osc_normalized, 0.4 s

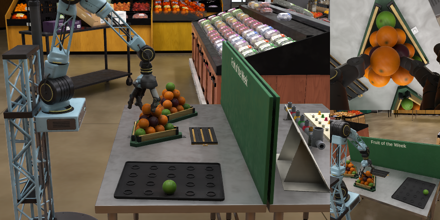R 515 -4 177, 1 -1 -100, -74 67 -1, 51, tips 0 -38 176, 30 95 176, 0 36 178, -30 102 174. Base. Camera 487 -2325 845, 5 96 -28, 100 -5 -1

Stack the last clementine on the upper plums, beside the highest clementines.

[-0.004, 0.033, -0.152, 0.000, 0.000, 0.000, 0.52, 0.000, 0.000, 0.000, 0.000, 0.000, 0.000, 0.000, 0.000, 0.000, 0.000, 0.000, 0.000, 0.000, 0.000, 0.000]
